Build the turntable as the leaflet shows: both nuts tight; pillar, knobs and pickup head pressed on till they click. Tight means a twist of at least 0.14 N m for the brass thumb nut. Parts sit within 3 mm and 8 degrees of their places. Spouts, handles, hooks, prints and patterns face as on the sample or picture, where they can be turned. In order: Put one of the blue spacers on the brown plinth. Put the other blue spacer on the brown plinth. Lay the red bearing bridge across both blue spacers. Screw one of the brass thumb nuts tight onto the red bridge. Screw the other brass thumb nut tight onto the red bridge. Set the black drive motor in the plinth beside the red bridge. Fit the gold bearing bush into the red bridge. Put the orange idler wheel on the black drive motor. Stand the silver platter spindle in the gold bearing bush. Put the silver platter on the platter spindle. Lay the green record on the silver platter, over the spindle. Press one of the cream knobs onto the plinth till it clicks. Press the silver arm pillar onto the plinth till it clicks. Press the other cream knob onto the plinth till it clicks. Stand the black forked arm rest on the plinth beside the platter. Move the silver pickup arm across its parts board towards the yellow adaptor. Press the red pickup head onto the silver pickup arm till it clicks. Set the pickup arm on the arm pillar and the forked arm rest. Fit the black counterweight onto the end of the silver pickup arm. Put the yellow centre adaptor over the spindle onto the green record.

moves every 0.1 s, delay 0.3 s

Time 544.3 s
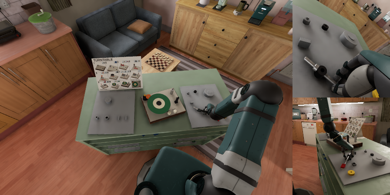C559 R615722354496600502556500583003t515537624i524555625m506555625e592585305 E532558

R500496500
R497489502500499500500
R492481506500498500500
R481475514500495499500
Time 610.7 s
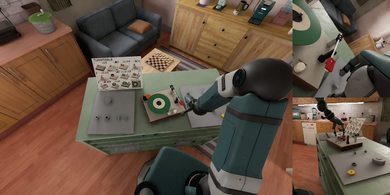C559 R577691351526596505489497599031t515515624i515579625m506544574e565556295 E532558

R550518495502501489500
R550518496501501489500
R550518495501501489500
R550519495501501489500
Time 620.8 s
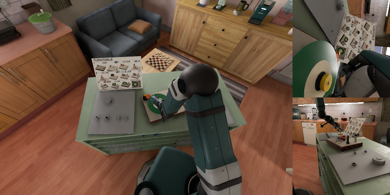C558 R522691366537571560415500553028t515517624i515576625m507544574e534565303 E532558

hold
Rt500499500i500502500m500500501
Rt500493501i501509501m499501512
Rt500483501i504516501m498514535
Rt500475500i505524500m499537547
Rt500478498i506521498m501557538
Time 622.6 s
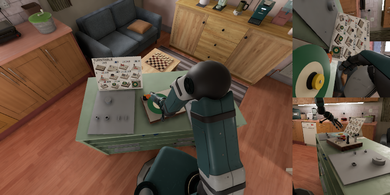C558 R522684362534578552420495560066t515508624i524588625m506588626e536556296 E532558

R502496486493512512500t500509500i500488500m500488500
R502497487492512511500t500509500i500488500m500487500
R502498486492512511500t500509500i500494500m500494500
R502499486493512511500t500503500i500494500m500494500
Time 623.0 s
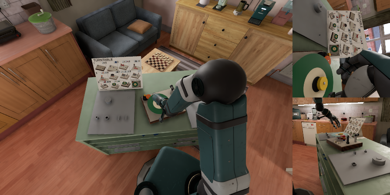C558 R523682356526589537433489574036t515522624i524573626m506573626e538552291 E532558

R502500486493512511500t500504500i500496500
R503501486493512510500t500501499i500497499m500497499
R503502486493513510500t501507498i499496499m500495498
R503504486493513510500t500501500i500499500m500499500
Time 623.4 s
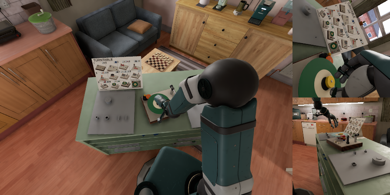C559 R523681349516596523450488586019t515530624i524564626m506564626e539549288 E532558

R503506486493513510500
R502507486493513510500
R502511485493513510500i500501500
R503517486493513509500
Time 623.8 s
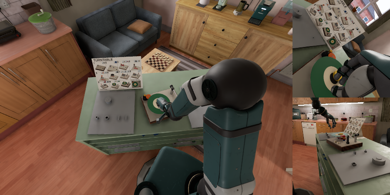C559 R524683343504599511469491595012t516534624i524560625m506560625e540548287 E532558

R502523489495511507500
R501528492497508505500
R501527495498504503500
R501521498
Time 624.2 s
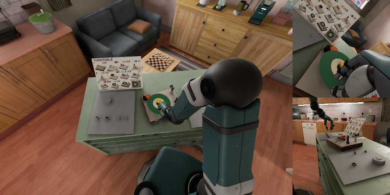C558 R524689336491600501489498599014t515532624i524561625m506561625e539552292 E532558

R501512500
R500505500500500500500
hold
hold
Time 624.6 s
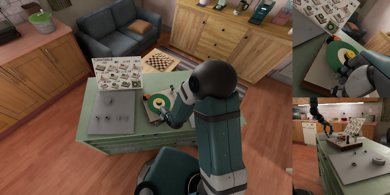C559 R524699334487599499495500600014t515532624i524562625m506561625e538560299 E532558

hold
R501499503500501501500
R500499506500502501500
R500500509
R500500510
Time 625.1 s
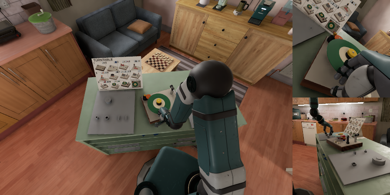C559 R524700334487599499495500600014t515532624i524562625m506561625e538560299 E532558

R500500509
R500500508
R500500505m501501500
hold
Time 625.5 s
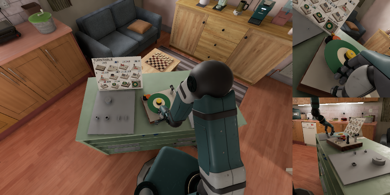C559 R524699338487599499496500600014t515532624i524562625m506561625e538560300 E532558

hold
hold
R501500501
R502500501500501500500
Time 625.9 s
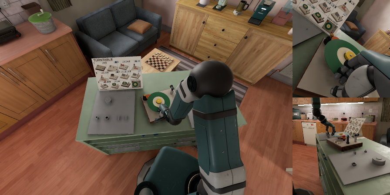C559 R524699340487599500497500600015t515532624i524562625m507561625e538560300 E532558

Rm499500500
hold
hold
R500497500
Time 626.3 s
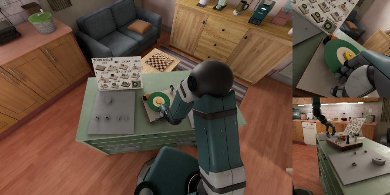C559 R524699340486599500497500600015t515532624i524562625m507561625e538561300 E532558

R500491500e500491500
R500484500e500484501
R500480500e500481501
R500483500e500483501
R500490500e500490501
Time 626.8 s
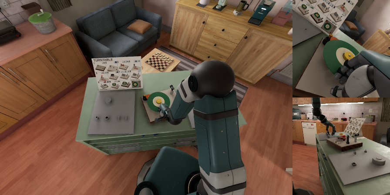C559 R524699340486599500497500600015t515532624i524562625m506561625e538559300 E532558

hold
hold
hold
hold
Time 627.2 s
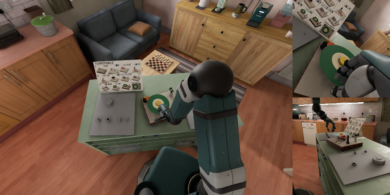C558 R524700340486599500497500600015t515532624i524562625m506561625e538561300 E532558

R494494506500498499500
R487490513500495498500
R477493522501491497500
R469499529501489496500
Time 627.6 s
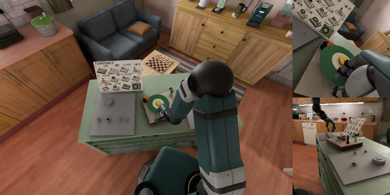C559 R524699340487599499497500600015t515532624i524562625m506561625e538560299 E532558

R465504534501488495500
R464506535501488495500
R465509533501489496500
R469511530501490496500
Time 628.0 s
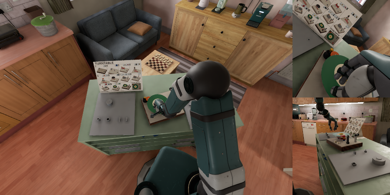C559 R514697351492600499483500599015t515532624i524562625m506561625e533562300 E532558

R475514523501492497500
R482517516501495498500
R490516509501497499500
R496513503
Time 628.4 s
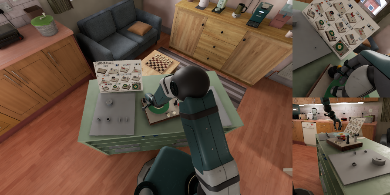C559 R500702365499600499467501594015t515532624i524562625m506561625e526571304 E532558

R499507500
hold
hold
R502500500
